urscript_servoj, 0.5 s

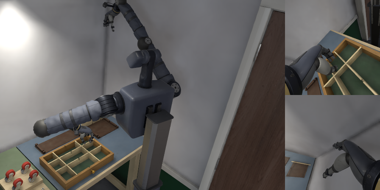R joints 134 -8 -95 8 -83 96 -165, 628 -84 815, 0 0 -100, 100 0 0, 96, tips 15 -12 123, 21 106 124, 4 106 125, -13 107 122, -28 104 102. L joints 40 67 -80 111 103 -42 -72, 328 202 134, -3 -8 -100, 7 99 -9, 23, tips 15 -28 124, 21 -67 125, 3 -65 125, -9 -33 67, -20 -33 62. Torso joints 925. Base. Camera -917 795 1301, 68 -55 -49, -57 -81 12
servoj([2.3407, -0.1311, -1.6624, 0.1366, -1.4469, 1.6785, -2.8731]) # right
rq_move(0) # right
set_thumb([0.015, -0.012, 0.123]) # right
set_index([0.021, 0.106, 0.124]) # right
set_middle([0.004, 0.106, 0.125]) # right
set_ring([-0.013, 0.107, 0.122]) # right
set_little([-0.028, 0.104, 0.102]) # right
servoj([0.7010, 1.1645, -1.3974, 1.9342, 1.7953, -0.7352, -1.2641]) # left
rq_move(194) # left
set_thumb([0.015, -0.028, 0.124]) # left
set_index([0.021, -0.067, 0.125]) # left
set_middle([0.003, -0.065, 0.125]) # left
set_ring([-0.009, -0.033, 0.067]) # left
set_little([-0.020, -0.033, 0.062]) # left
set_torso([0.925])
set_base([0.000, 0.000, 0.0000])

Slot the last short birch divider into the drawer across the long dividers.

servoj([2.3398, -0.1352, -1.6527, 0.1280, -1.4571, 1.6794, -2.8773]) # right
servoj([0.6269, 0.9708, -1.2374, 1.9168, 1.4214, -0.8610, -0.8910]) # left
set_index([0.021, -0.067, 0.126]) # left
set_little([-0.019, -0.033, 0.062]) # left
set_base([0.000, 0.000, 0.0001])
